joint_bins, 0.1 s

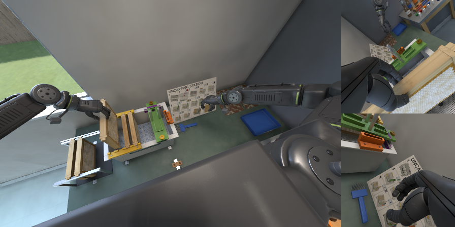R joints 92 83 -131 107 91 -17 -18, 423 -360 296, 0 0 -100, 82 57 0, 24, tips 13 21 104, 20 57 105, 5 57 105, -9 34 56, -18 33 50. L joints 75 57 -85 97 113 -61 -60, 484 188 401, 0 0 -100, 1 100 0, 21, tips 13 -23 104, 20 -57 105, 5 -57 105, -9 -36 47, -18 -35 43. Torso joints 933. Base. Head -19 57. Camera 121 -23 863, 51 -18 -84, -33 -94 0

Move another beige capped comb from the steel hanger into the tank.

128 128 128 128 128 128 128 74 128 128 128 128 128 128 128 128 128 128 128 128 128 128 128 127 128 128 128 127 130 128 20 128 128 128 128 128 128 128 128 128 128 128 128 128 128 128 128 128 128 128 128 128
